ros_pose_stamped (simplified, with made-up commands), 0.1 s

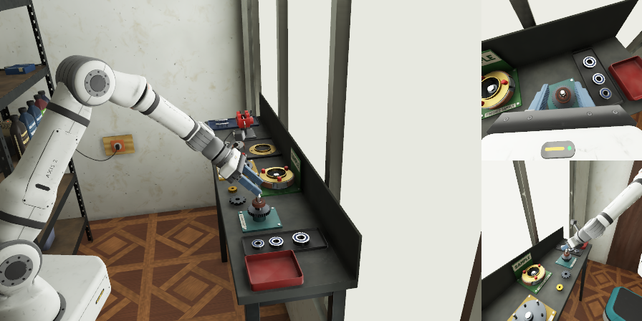R 546 437 122, 71 -1 -70, -2 -100 0, 51. Camera 635 -608 700, -11 90 -43, 99 10 -5
pose: {position: {x: 0.5462, y: 0.4368, z: 0.1224}, orientation: {x: 0.923, y: -0.009, z: 0.385, w: 0.003}}
gripper: {position: 0.0507}

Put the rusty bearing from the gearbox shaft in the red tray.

pose: {position: {x: 0.5458, y: 0.4360, z: 0.1081}, orientation: {x: 0.923, y: -0.009, z: 0.385, w: 0.003}}
